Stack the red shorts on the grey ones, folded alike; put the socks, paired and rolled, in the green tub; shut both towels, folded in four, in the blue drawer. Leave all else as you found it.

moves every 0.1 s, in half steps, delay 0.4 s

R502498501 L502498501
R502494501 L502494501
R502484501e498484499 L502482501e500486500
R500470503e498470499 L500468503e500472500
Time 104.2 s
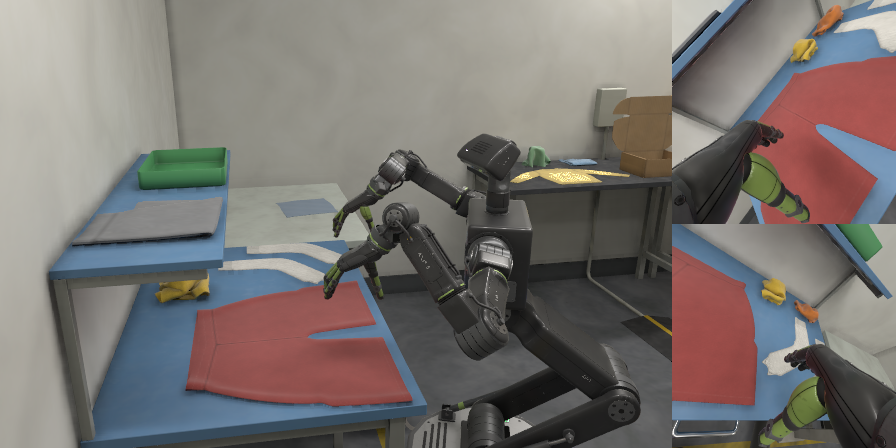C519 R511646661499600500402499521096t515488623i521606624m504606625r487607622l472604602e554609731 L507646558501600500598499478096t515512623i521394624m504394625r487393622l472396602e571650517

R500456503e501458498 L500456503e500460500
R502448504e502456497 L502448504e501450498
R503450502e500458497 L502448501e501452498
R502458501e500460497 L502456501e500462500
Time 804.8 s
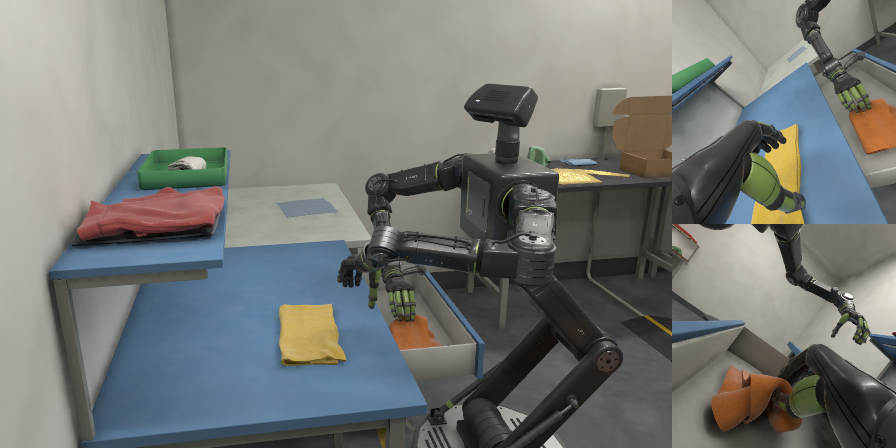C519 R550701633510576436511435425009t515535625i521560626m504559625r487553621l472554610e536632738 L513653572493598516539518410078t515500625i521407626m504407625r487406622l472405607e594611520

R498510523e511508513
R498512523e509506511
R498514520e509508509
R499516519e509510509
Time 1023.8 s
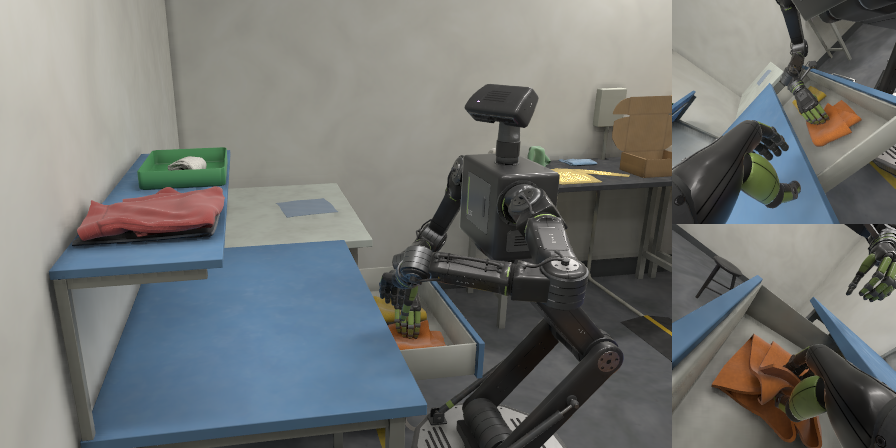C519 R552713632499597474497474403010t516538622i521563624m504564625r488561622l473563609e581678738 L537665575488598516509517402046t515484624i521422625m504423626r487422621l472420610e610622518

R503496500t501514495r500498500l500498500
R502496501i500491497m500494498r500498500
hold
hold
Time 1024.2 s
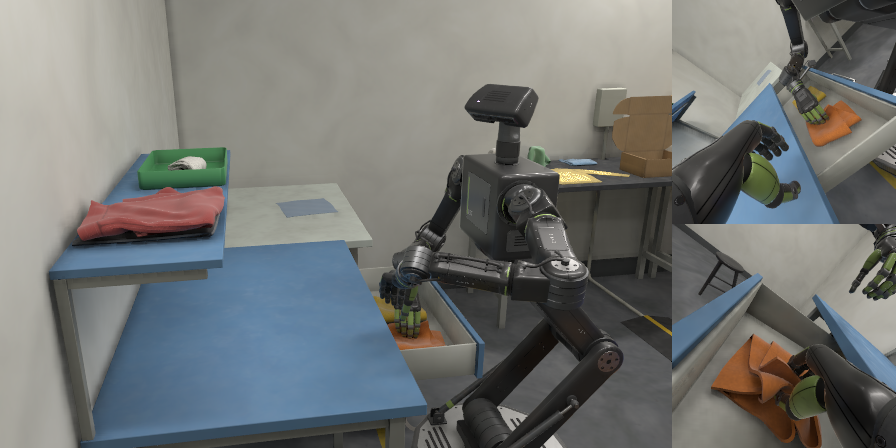C519 R552712632499598478497478402009t516539623i521562625m504564625r487560622l473562609e580678736 L537665575488598516509517402046t515484624i521422625m504423626r487422621l472420610e610622518

hold
R501484498500498500500
R503468492499498502500
R503462490498498503500e485496494
R503464490498498503500
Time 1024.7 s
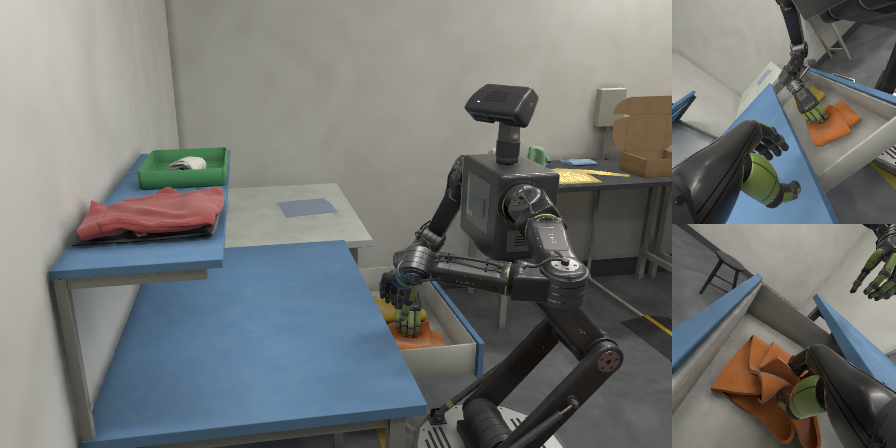C519 R552712632499598479497479402009t516539623i521562625m504563625r487559622l473560609e580678735 L537665575488598516509517402046t515484624i521422625m504423626r487422621l472420610e610622518

R504466491498496503500
R505466489500496503500e498508476
R505464486e505514466
R505464486500498503500e499512470
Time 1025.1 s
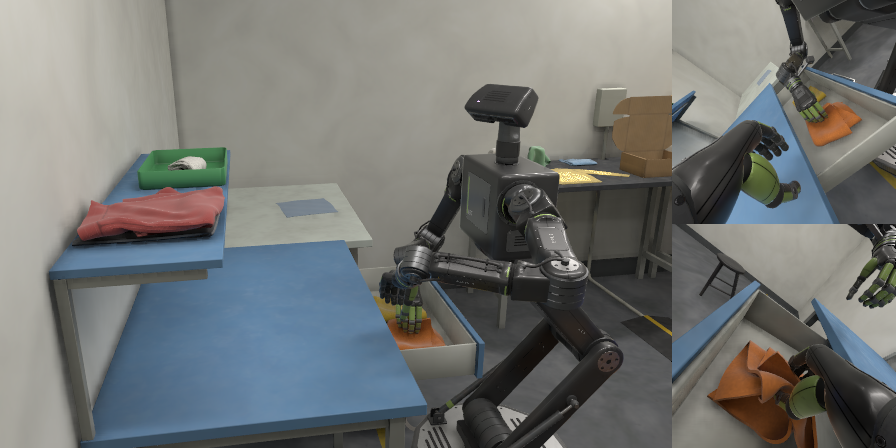C519 R552707630499598478498478402009t516539623i521562625m504563625r487559622l473560609e578678734 L537665575488598516509517402046t515484624i521422625m504423626r487422621l472420610e610622518

R505466486500496503500
R504468488500496503500
R503480492
hold
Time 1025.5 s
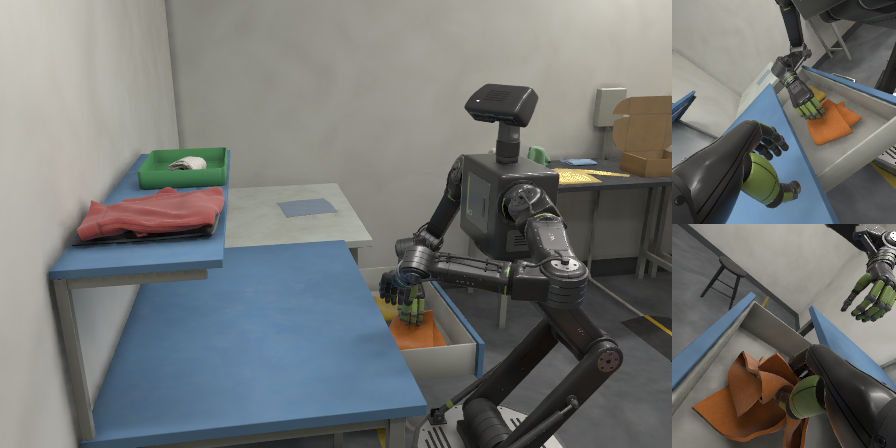C519 R553699627497598478501478402009t516539623i521562625m504563625r487559622l473560609e577679730 L537665575488598516509517402046t515484624i521422625m504423626r487422621l472420610e610622518

hold
hold
hold
hold
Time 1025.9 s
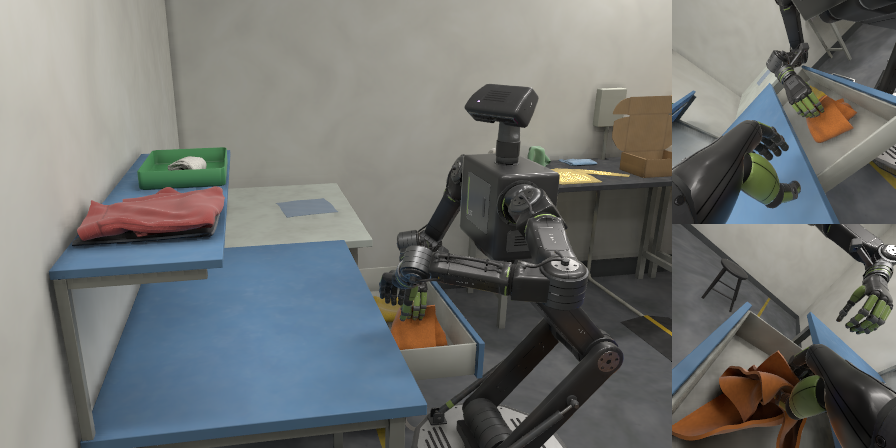C519 R554694625496598478503478402008t516539623i521562625m504563625r487559622l473560609e575680725 L537665575488598516509517402046t515484624i521422625m504423626r487422621l472420610e610622518

R500496503 L502496501e501490498
R500484503e498486499 L502484501e501480498
R502468501e500470497 L500468503e500468500
R502456501e500460497 L500456503e500460500
R502448501e496458495 L500446503e500456500
